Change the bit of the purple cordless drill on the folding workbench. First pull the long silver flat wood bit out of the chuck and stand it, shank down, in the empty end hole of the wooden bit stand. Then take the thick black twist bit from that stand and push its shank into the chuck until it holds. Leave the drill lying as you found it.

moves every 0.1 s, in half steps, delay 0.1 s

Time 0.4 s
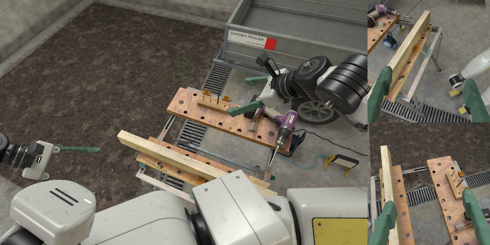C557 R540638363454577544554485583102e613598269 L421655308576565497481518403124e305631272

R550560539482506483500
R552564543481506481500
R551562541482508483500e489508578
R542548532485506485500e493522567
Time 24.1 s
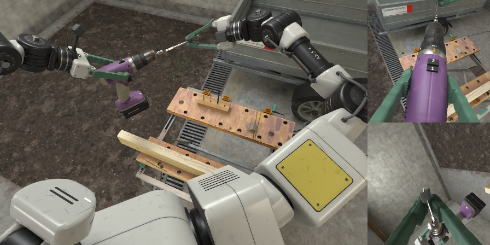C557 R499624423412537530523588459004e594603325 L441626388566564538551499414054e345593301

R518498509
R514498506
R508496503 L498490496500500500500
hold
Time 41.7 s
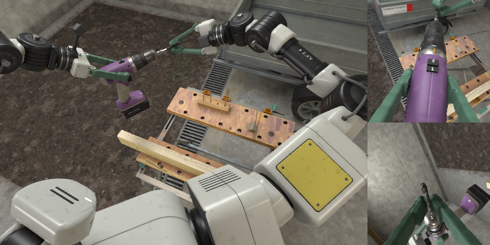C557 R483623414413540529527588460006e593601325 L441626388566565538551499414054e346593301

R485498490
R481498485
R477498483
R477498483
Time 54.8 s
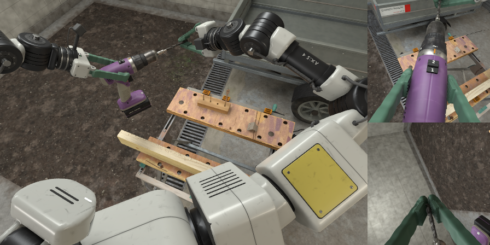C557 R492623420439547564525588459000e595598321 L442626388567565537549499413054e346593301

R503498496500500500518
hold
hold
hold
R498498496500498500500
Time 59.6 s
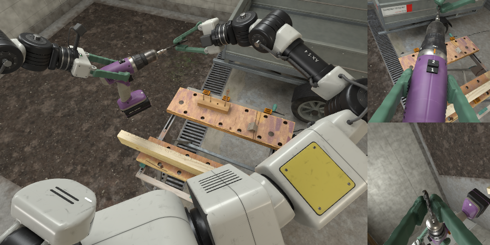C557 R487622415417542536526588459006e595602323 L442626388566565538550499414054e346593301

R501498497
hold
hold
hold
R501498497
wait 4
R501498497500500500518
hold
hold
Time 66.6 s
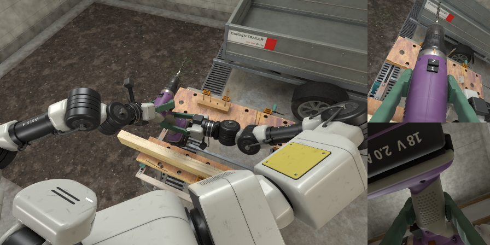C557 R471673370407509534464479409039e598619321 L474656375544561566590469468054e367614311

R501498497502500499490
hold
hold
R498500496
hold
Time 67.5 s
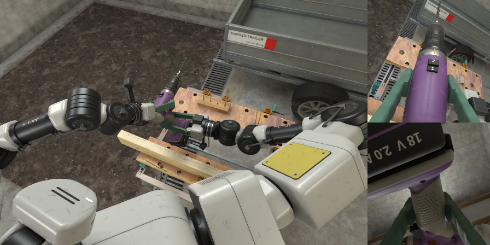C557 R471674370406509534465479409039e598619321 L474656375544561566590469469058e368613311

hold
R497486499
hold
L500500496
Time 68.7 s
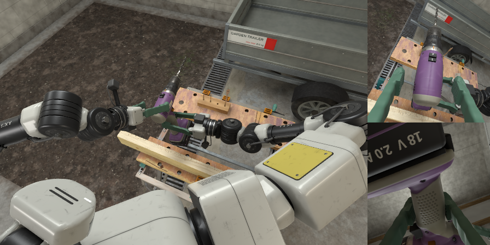C557 R474674370405512529469485406039e601618316 L466644362544560566590469469084e359603308

R559502514529478473500e524516456 L495494491e493482495
R562498515531476472500e528526447 L500494496
R567502516535472468500e523532454
R571500519535470468500
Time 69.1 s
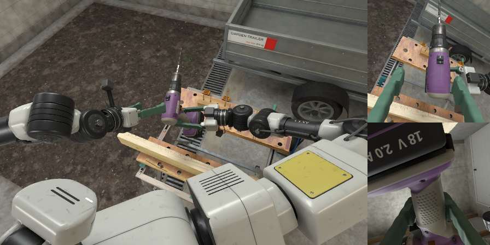C557 R486675373404525516486509401039e607622306 L465643361544561566590469469084e359601308

R568500518532472470500
R566502517530474471500
R564500518531474472500
R566500517530474471500e491472521
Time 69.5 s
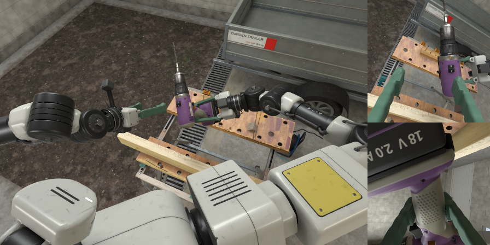C557 R499677377409541504509531405039e607621306 L465643361544561566590469469084e359601308

R566500517532474470500
R567502516532472470500
R568500518530472471500
R568500518529474469500
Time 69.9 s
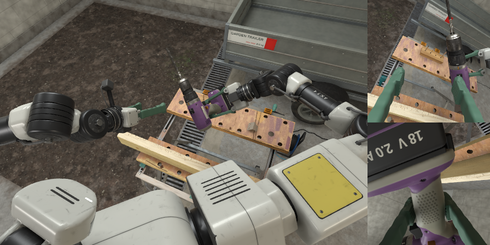C557 R516678381421561498540548422039e604611311 L465643361544561566590469469084e359601308

R567500519529474469500
R568500518530474471500
R571500519530474471500
R571500519530474471500
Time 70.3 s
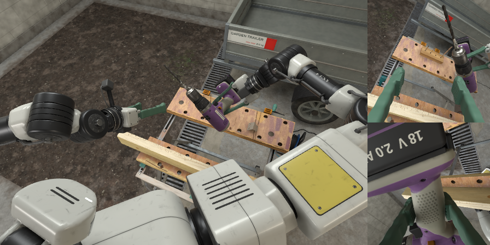C557 R530680385437577499565552444039e601602314 L465643361544561566590469469084e359601308

R569498520530474471500
R571498519530474471500
R574504520525472471500
R574512520520470474500
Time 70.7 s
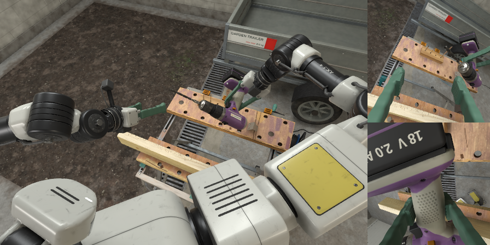C557 R545681390454589506584546472039e599596314 L465643361544561566590469469084e359601308

R576522519514466475500
R578530520508464476500
R578536520501462477500
R580540519500462478500e445480558
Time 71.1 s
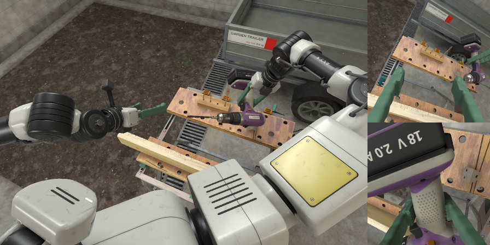C557 R561689394469595503595531501039e591589322 L465643361544561566590469469084e359601308

R580540519500460478500e447494558
R580540519500460478500
R578540520500462478500
R580540519500462478500
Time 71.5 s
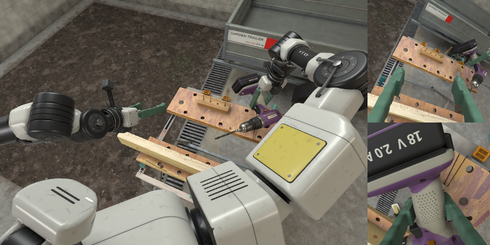C557 R577700399486599495593515532039e579589334 L465643361544561566590469469084e359600308

R580538519499460476500
R580538519499460476500
R572534516498464479500
R564526514498470483500
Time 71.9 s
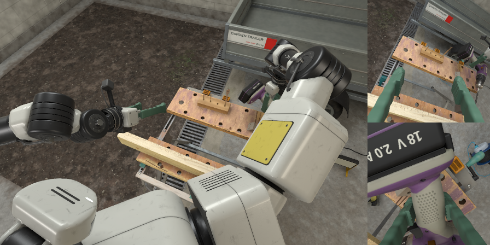C557 R594711403504600493580501560039e570595343 L465643361544561566590469469084e359601308

R549514511500478487500
R532506506499486489500
R516496501
hold
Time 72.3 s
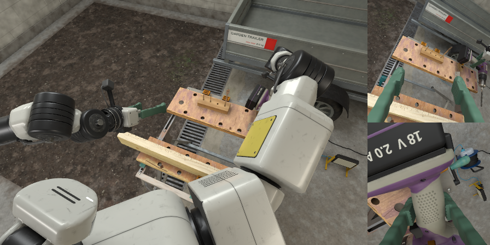C557 R602716406514599495570494571039e568599346 L465643361544561566590469469084e359601308

R501488497498500501500
R501488497
hold
hold
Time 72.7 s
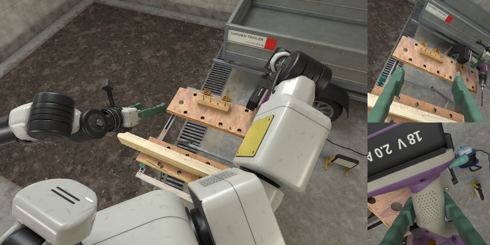C557 R603716406514599495570494571039e568599346 L465643361544561566590469469084e359601308

hold
hold
L495500496
hold
hold
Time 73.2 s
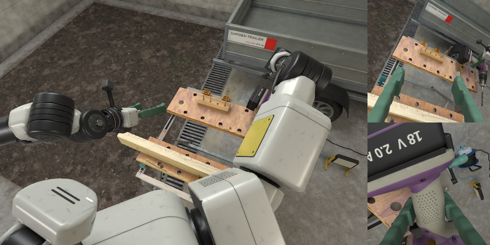C557 R603716406514599495570494571039e568599346 L465643361544561566590469469084e359601308

L499498498
hold
R496490497
R496496497
R496506497
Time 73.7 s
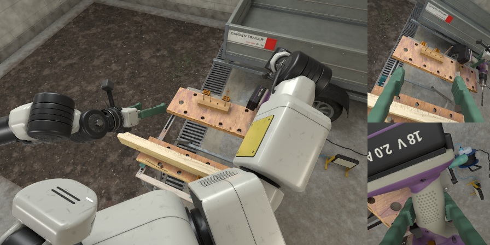C557 R603716406514599495570494571039e568600346 L465643361544561566590469469084e359601308

R496520497
R496530497496498502500
R495536496
R495534498497498504500
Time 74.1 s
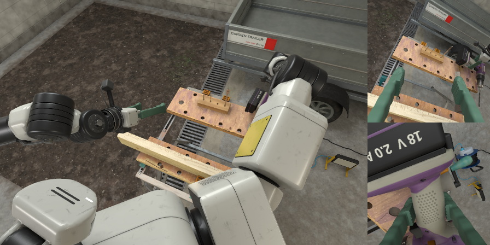C557 R603724406514599494569495572039e567606348 L465643361544561566590469469084e359601308

R496528497
R496518497
R496510497
R497502499
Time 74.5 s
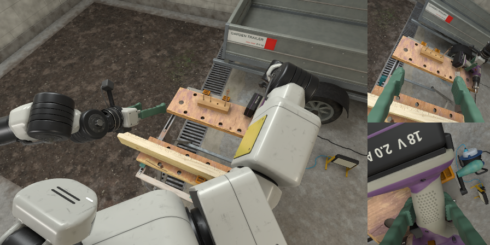C557 R602732406513599494569495572039e567611349 L465643361544561566590469469084e359601308

R496496497
R497494499
hold
R499494498
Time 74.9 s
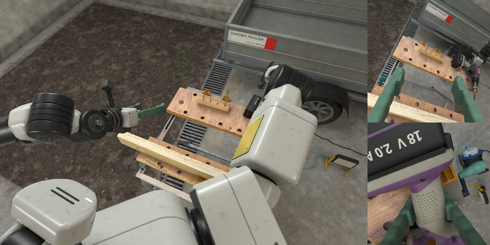C557 R602733406514599493569496573039e566613350 L465643361544561566590469469084e359601308

hold
hold
R499494498499500503528
hold
hold
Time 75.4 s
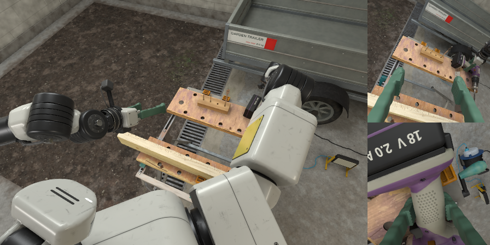C557 R602733406513599492569496572043e566613350 L465643361544561566590469469084e359601308

hold
R500502500500500500500
hold
R500496500
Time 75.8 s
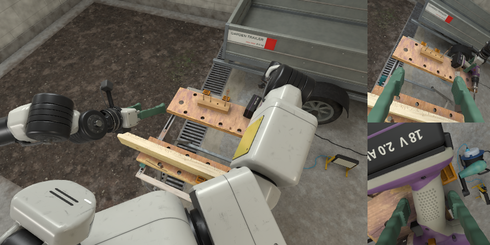C557 R602732406513599493569497572068e566613350 L465643361544561566590469469084e359601308

R499488498
R496474500500500500511
R495454503
R494434506500500500522
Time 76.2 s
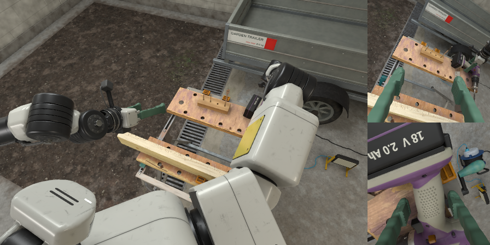C557 R602728406513599493569496572070e566608349 L465643360544561566590469469084e359601308

R491418505
R491410505e496442488
R490414503e496450488
R492430502
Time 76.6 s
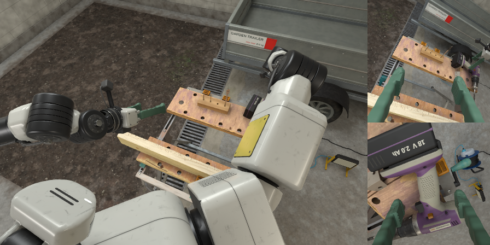C557 R600710407513599494569496572090e566595346 L465643360544561566590469469084e359601308

R496454502
R499472503
hold
hold
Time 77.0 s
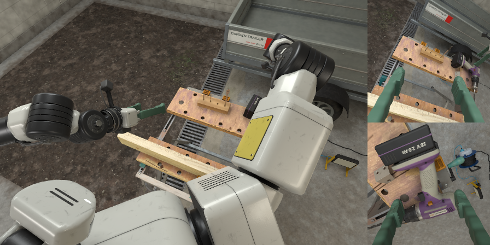C557 R599701407513599493569496572090e565591345 L465643360544561566590469469084e359601308

hold
hold
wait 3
R499500503
hold
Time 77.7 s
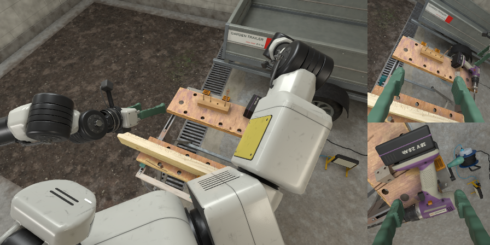C557 R599701407513599493569496572090e565591345 L465643360544561566590469469084e359601308

hold
hold
hold
hold
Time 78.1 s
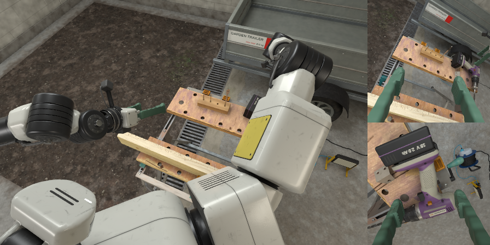C557 R599701408513599493569496572090e564591345 L465643360544561566590469469084e359601308

hold
hold
hold
hold
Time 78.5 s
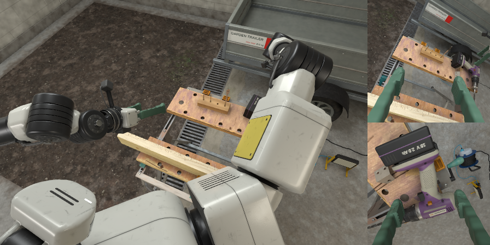C557 R599701408513599493569496572090e564591345 L465643360544561566590469469084e359601308

hold
hold
hold
hold
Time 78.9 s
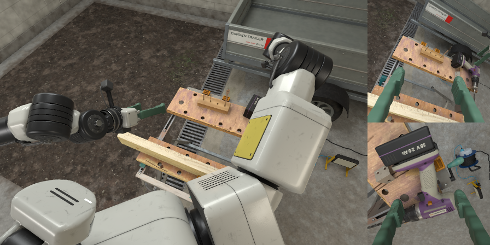C557 R599701408513599493569496572090e564591345 L465643360544561566590469469084e359601308

done
